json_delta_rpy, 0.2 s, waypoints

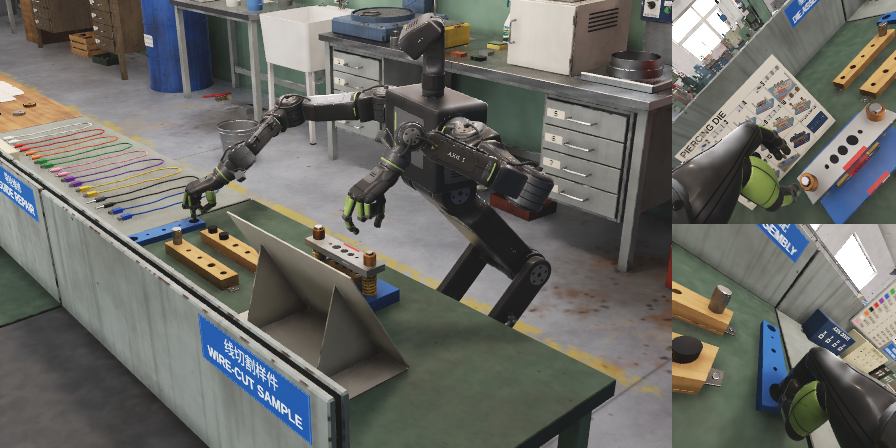R 664 -262 27, 28 -3 -96, 95 -14 28, 0, tips 21 44 80, 17 48 125, 6 44 74, -10 40 66, -23 38 60. L 441 391 210, 0 0 -100, -100 0 0, 42, tips 15 -18 125, 24 -75 126, 6 -76 125, -10 -40 66, -21 -39 60. Base. Camera 1195 1846 939, -39 -83 -41, -90 43 -3

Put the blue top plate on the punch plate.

{"right": {"position": {"x": 0.7, "y": -0.4, "z": -8.2}, "thumb": {"thumb_x": -0.1, "thumb_y": 0.0, "thumb_z": -0.1}, "index": {"index_x": 0.2, "index_y": -1.1, "index_z": -0.4}, "middle": {"middle_x": 0.0, "middle_y": 0.0, "middle_z": -0.1}, "ring": {"ring_x": 0.0, "ring_y": -0.4, "ring_z": 0.5}, "little": {"little_x": 0.3, "little_y": -0.2, "little_z": 0.8}}, "left": {"position": {"x": 0.2, "y": 0.8, "z": 0.5}, "rotation": {"roll": 0.0, "pitch": 0.1, "yaw": -0.2}, "thumb": {"thumb_x": -0.1, "thumb_y": 0.3, "thumb_z": 0.0}, "index": {"index_x": 0.0, "index_y": 0.2, "index_z": 0.0}, "middle": {"middle_x": -0.1, "middle_y": -0.5, "middle_z": 0.0}, "ring": {"ring_x": 0.0, "ring_y": -0.1, "ring_z": -0.1}, "little": {"little_x": 0.3, "little_y": -0.1, "little_z": -0.5}}, "base": {"forward": 0.2, "left": -0.8, "turn_left": 0.0}}
